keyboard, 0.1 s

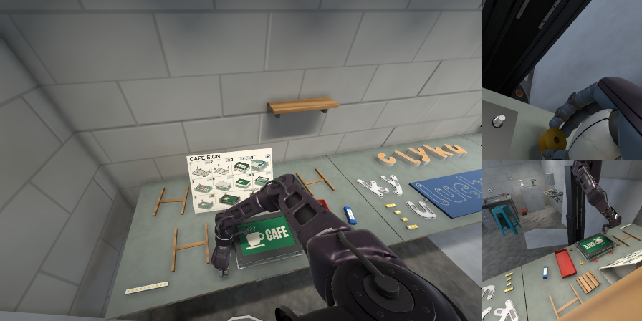R -58 737 208, 1 100 -1, -19 -1 -98, 19, tips 12 22 104, 20 54 105, 5 54 105, -9 36 47, -18 35 43. Base. Head -28 42. Camera 1607, 0 67 74, 100 0 0

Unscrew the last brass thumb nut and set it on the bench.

> a1 f7 e2 x15
